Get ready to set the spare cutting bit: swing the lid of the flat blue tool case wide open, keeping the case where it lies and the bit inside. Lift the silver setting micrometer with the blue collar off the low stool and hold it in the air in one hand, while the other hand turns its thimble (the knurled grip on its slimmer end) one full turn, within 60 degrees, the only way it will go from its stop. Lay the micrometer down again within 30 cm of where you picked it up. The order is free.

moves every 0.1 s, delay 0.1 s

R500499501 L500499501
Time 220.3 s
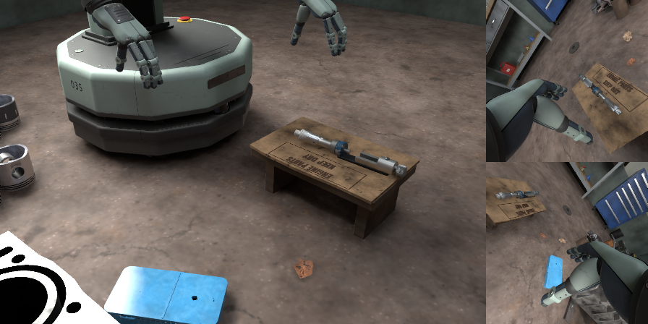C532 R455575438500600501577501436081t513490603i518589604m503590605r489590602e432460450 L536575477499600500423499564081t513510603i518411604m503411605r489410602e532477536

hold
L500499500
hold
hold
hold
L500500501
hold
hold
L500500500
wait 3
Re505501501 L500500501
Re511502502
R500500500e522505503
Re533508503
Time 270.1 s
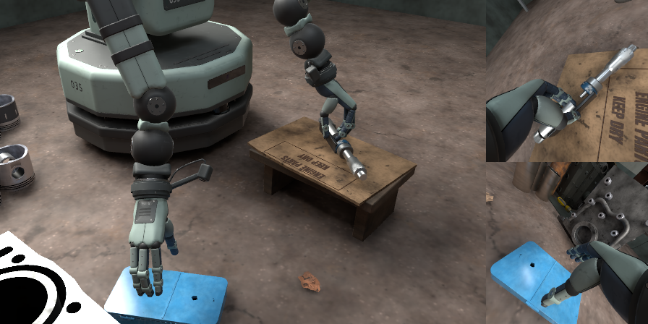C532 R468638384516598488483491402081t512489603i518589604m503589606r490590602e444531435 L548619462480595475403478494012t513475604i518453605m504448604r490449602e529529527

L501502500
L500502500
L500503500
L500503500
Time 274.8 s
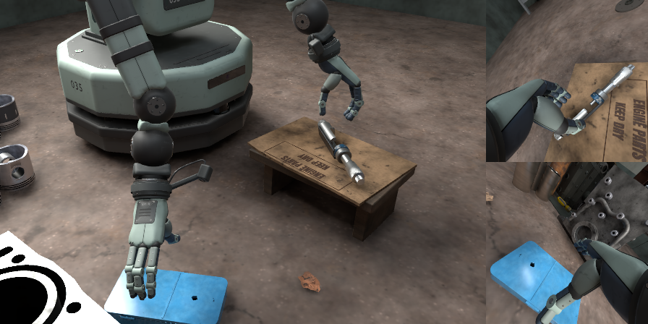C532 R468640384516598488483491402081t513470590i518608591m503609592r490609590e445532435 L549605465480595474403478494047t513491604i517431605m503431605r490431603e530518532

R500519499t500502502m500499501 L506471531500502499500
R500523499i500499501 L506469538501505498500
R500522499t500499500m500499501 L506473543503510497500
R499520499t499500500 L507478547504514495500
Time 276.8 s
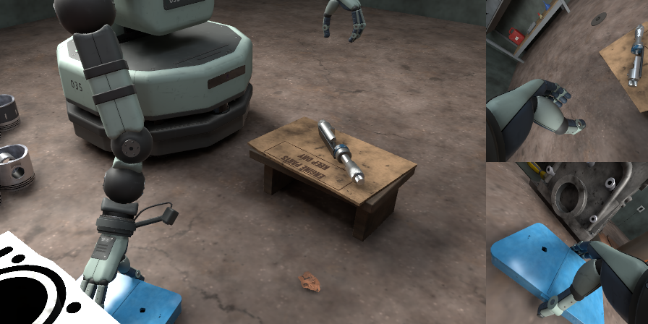C532 R444654379512598484455491411081t514478596i518598599m503597600r490598598e437546432 L557582517492599494410495544047t513491604i517431605m503431605r490431603e542494586

R466500494499512501500
R469500495499511501500
R473500496500509500500t496500500m501497501
R478500497500507500500
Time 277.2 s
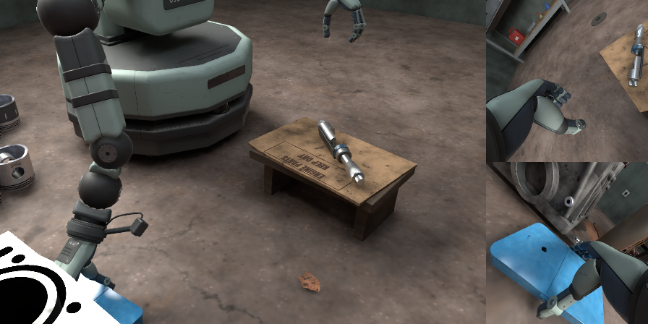C532 R432654377509598483442491419081t514477596i518597599m503597601r490597598e433547431 L557582517492599494410495544047t513491604i517431605m503431605r490431603e542494586

R485500497499505501500
R491500498499503501500t498501500i500495502
Rt500501500i500499501m500499500r500499500
Rt500501500i500501500m500501500r500501500
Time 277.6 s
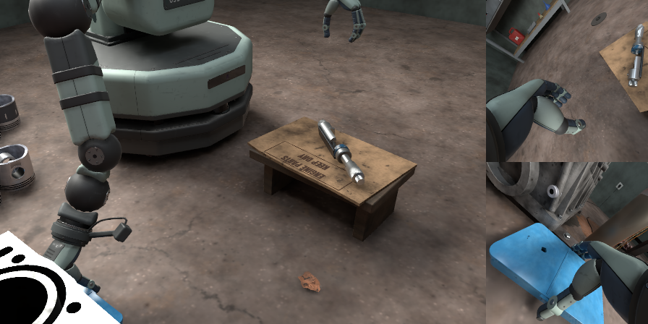C532 R426654376508598482437491423081t514476595i518597599m504597601r490597598e430547431 L557582517492599494410495544047t513491604i517431605m503431605r490431603e542494586

Rt499499500i500501499m500501499r500501499
Rt499498499m500501499r500501499
Ri500500499m500501499r500501499
Rt499496496i500503497m500504497r500504497
Rt499495495i500508494m500508494r500509494
Rt499495495
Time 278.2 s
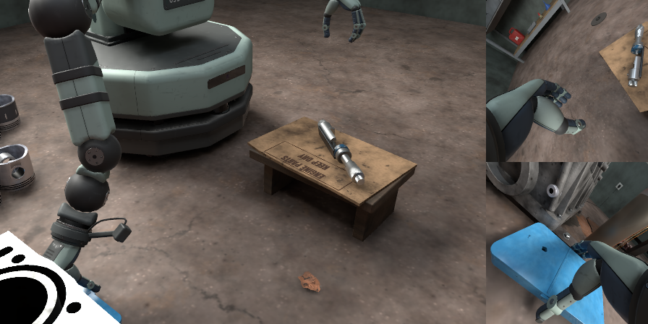C532 R426654376508598482437491423081t514473594i518599597m504599599r490600596e430547431 L557582517492599494410495544047t513491604i517431605m503431605r490431603e542494586

R500499500t499497496m500507495r500507495
R499497499m500506496r500507495
R499490499m500506497r500508495
R500484500500501500500t500501501m500506497r500508495
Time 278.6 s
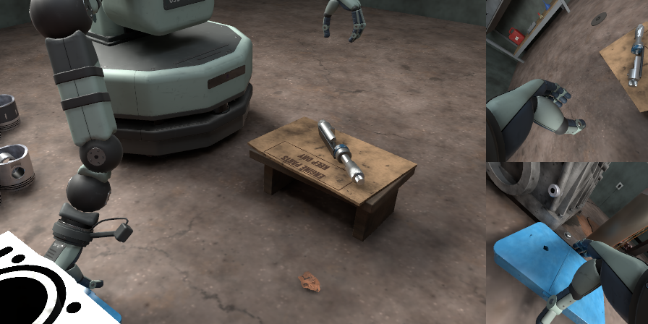C532 R427654376508598482437491423081t513469588i518607592m504605594r489604593e430547431 L557582517492599494410495544047t513491604i517431605m503431605r490431603e542494586

R509483507503503501500t500502503m500501500r500501499
R517485514505506502500m500498501r500498501
R527490521507509503500t500502502r500497502
R532496526509512504500m500498501
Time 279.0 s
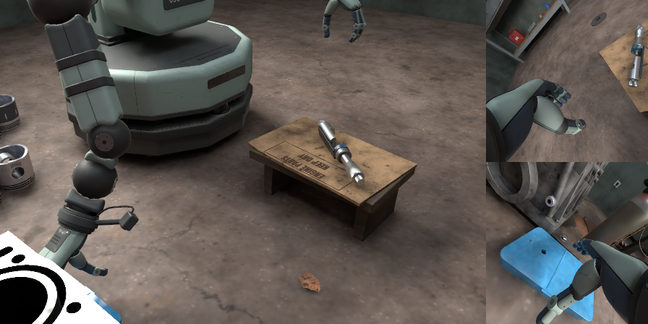C532 R430648379505599485433493426081t513470590i518607592m504609592r489610589e431542431 L557582517492599494410495544047t513491604i517431605m503431605r490431603e542494586

R537500530510513505500t500501501
R538502532511514505500
R536504531510513504500
R532505529509512503500
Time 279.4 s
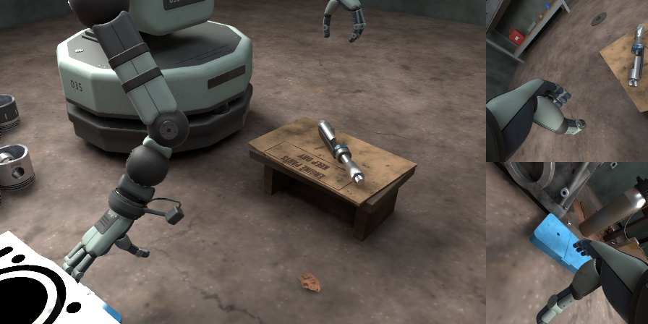C532 R445648392497600500420498440081t513472592i518607592m504607593r489608590e447544435 L557582517492599494410495544047t513491604i517431605m503431605r490431603e542494586

R524506524508509503500
R516505518505506502500
R508503510502503501500
hold
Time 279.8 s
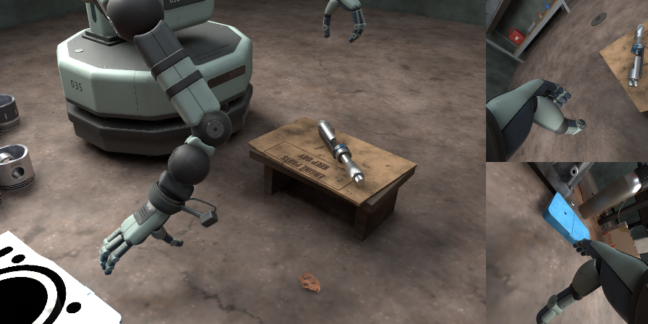C532 R456650403494599511413500451081t513472592i518607592m504607593r489608590e458550440 L557582517492599494410495544047t513491604i517431605m503431605r490431603e542494586

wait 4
R500499499
hold
hold
R499500500
Rt506503503i500501500
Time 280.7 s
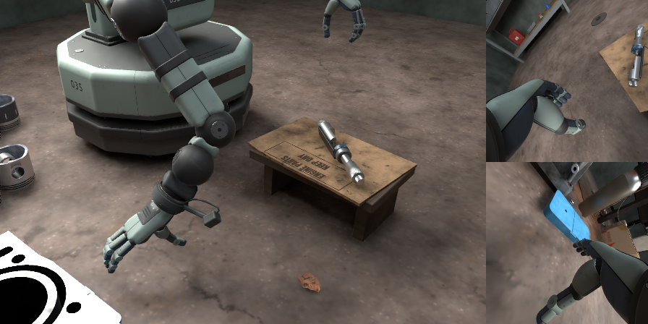C532 R457651403493599512412500452081t513472592i518607592m504607593r489608590e458551440 L557582517492599494410495544047t513491604i517431605m503431605r490431603e542494586

Rt531523508i501504498m500502501r500501500
R500499500t551550501i503510493m500512498r499505498
Rt550575484i504509493m500517495r497508496
Rt521585468i503509492m500515494r496512493
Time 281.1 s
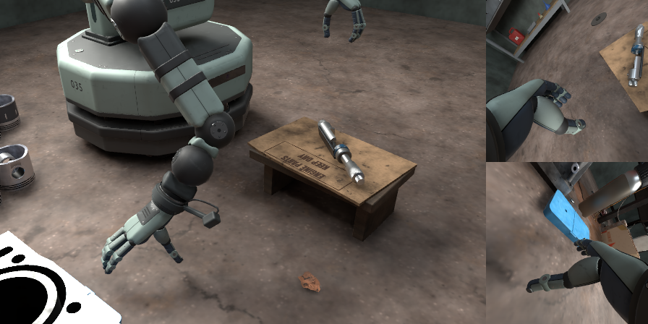C532 R456651403493599512412500452081t552501598i520614588m503615593r489611589e458551440 L557582517492599494410495544047t513491604i517431605m503431605r490431603e542494586

Rt489572466
Rt477545479
Rt480521490m500501500r500501499
Rt491506498m500501499r500500499
